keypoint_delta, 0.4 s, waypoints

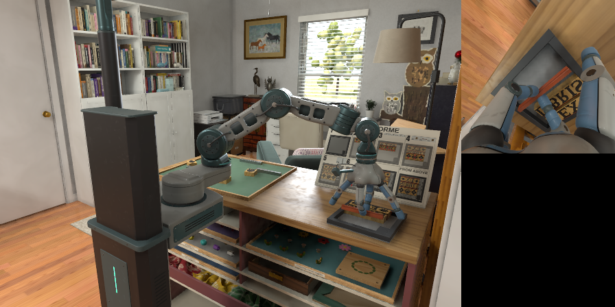R 430 446 952, 5 100 -4, 65 0 76, 4, tips 0 -12 157, 107 0 150, 0 12 157, -107 0 151. Base. Camera 500, 0 26 97, 100 1 0

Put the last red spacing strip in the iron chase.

R502525499498500505492500499t500504498i502500499m500495497r499500499 B500500500
